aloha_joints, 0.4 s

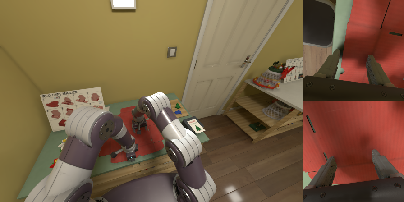R joints -21 36 17 91 -5 31 22, 480 -40 30, 9 -1 -100, -4 100 -1, 80. L joints -33 16 29 122 -21 9 -33, 315 40 22, 10 1 -100, 99 5 10, 60. Torso joints 577. Base. Camera 24 -21 721, 73 -18 -66, -23 -97 0
[-0.572, 0.272, 0.513, 2.124, -0.372, 0.161, -0.583, 0.64, -0.363, 0.635, 0.299, 1.594, -0.081, 0.533, 0.387, 0.85, 0.577, 0.000, 0.000, 0.000]

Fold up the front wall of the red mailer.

[-0.574, 0.255, 0.571, 2.091, -0.442, 0.145, -0.511, 0.64, -0.357, 0.587, 0.375, 1.691, -0.173, 0.366, 0.471, 0.85, 0.577, 0.000, 0.000, 0.000]
